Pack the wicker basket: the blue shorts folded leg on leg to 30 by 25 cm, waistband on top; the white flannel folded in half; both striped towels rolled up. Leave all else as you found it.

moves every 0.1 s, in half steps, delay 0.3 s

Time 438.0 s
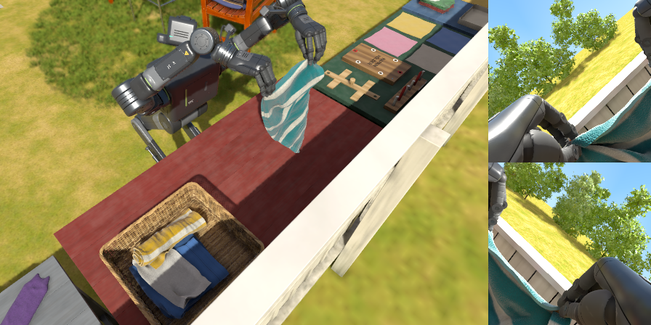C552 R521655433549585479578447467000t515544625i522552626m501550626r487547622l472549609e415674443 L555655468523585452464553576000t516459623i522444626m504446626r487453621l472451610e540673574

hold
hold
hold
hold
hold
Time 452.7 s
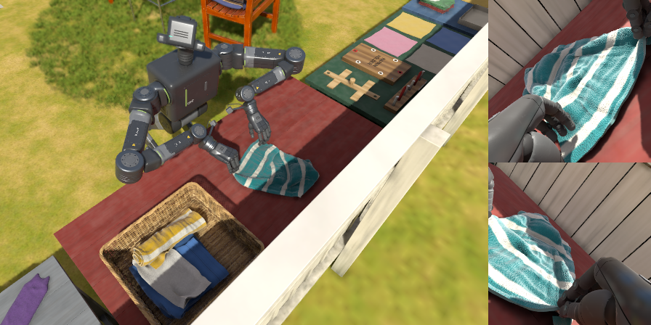C552 R495783458533593485585464462000t515545625i522552626m501550626r487547622l472549609e403734420 L520788503504600496438506579044t515482624i521424625m504423626r488424622l473422609e563730575

L502516502
L500508502
hold
hold
L500504500500498498500t500499500i500501500m500502500r500501500l500501500
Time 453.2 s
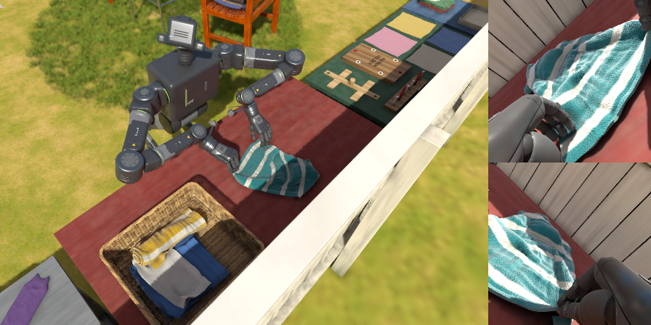C552 R495783458533593485585464462000t515545625i522552626m501550626r487547622l472549609e403734420 L522791503505600494436508577044t515482624i521424625m504423626r488424622l473422609e563733576

Lt500496500i500505500m500506500r500505500l500505500
L500504500498500498500
Li500505500m500506500r500505500l500505500
Lt501495500i500505500m500506500r500505500l500505500
Li500505500m500506500r500505500l500505500
L502504500t501494500i500505500m500506500r500505500l500505500
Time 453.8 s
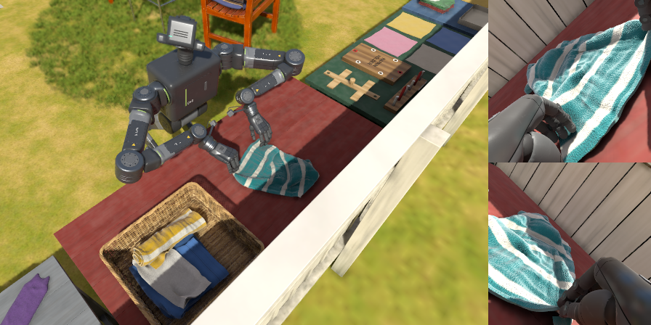C552 R495783458533593485585464462000t515545625i522552626m501550626r487547622l472549609e403734420 L522791503506600493436509577039t514482624i521428625m504429626r488428622l473426609e563733576

Li500505500m500506500r500505500l500505500
L502504500497500496500t501493500i500505500m500506500r500505500l500505500
L502504500t500493500i500505500m500506500r500505500l500505500
Lt500493500i500505500m500506500r500505500l500505500
Lt500492500i500506500m500506500r500505500l500505500
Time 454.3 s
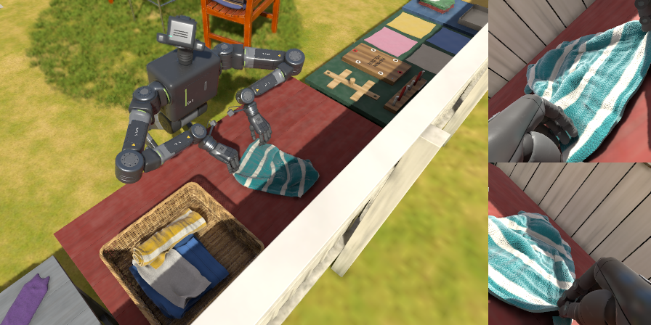C552 R495783459533593485585464462000t515545625i522552626m501550626r487547622l472549609e403734420 L522791503505600493436509577028t515480625i521436625m504438626r488436622l472434609e563733576

L502506500498498498500t500491500i500506500m500506500r500505500l500505500
Lt500491499i500506499m500506499r500505500l500505500
Lt500491499i500506499m500506499r500505500l500505500
L500504502500500498500t500491500i500505500m500506500r500506500l500505500
L500504502t500492500i500504500r500506500l500505500
